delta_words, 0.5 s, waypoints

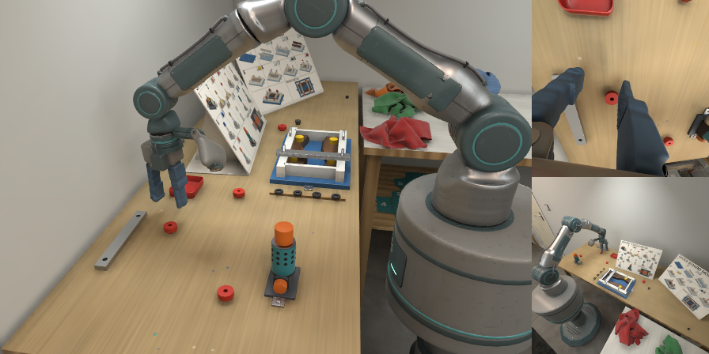R -204 538 875, 11 99 -4, 89 -11 -45, 55. Base. Camera 598, 0 48 88, 100 0 0

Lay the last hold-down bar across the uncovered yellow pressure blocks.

R left 83 down 16 near 55 ccw 17 open 4 B500500500
